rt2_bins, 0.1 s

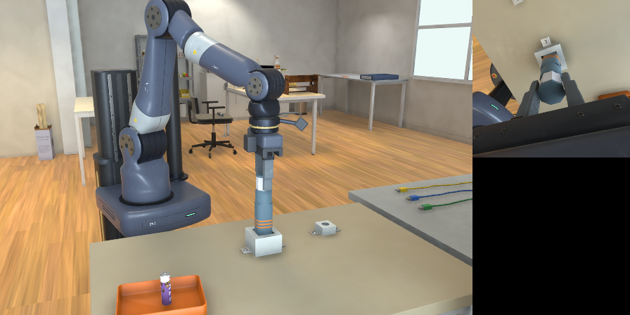R 475 131 171, 0 0 -100, 96 -29 0, 36. Camera 1214 -432 480, -81 53 -26, 55 83 -1

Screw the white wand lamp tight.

0 128 128 128 128 128 113 255
